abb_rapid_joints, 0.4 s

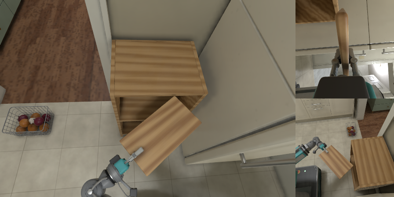R joints 53 5 8 -93 -92 0, 189 -505 818, -81 -58 6, 5 4 100, 12. Torso joints 306. Camera 222 -422 1421, -12 -44 -89, -99 7 9
MoveAbsJ [52.8,5.3,7.6,-93.4,-91.9,0.1], vmax, fine, tool0;
g_MoveTo 11.8;
Set_torso [306.2];

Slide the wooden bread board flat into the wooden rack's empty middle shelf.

MoveAbsJ [52.8,5.3,7.6,-94.6,-91.9,0.0], vmax, fine, tool0;
g_MoveTo 0.0;
Set_torso [295.4];
